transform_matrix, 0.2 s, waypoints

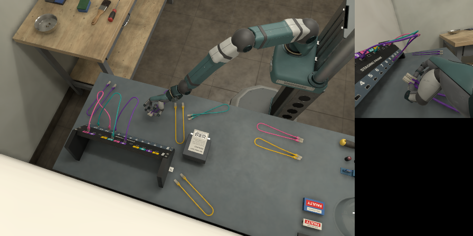R 689 509 898, 16 80 -58, 98 -17 4, 11, tips 18 28 107, 18 64 108, 6 45 63. Base. Camera 343 934 2090, 16 -35 -93, -95 -30 -5
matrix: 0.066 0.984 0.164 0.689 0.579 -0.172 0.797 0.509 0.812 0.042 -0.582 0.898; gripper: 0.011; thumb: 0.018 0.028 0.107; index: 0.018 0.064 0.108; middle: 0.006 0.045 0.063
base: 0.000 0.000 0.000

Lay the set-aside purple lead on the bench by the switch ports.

matrix: 0.079 0.979 0.188 0.698 0.577 -0.199 0.793 0.542 0.813 0.046 -0.580 0.854; gripper: 0.000; thumb: 0.017 0.034 0.104; index: 0.019 0.056 0.104
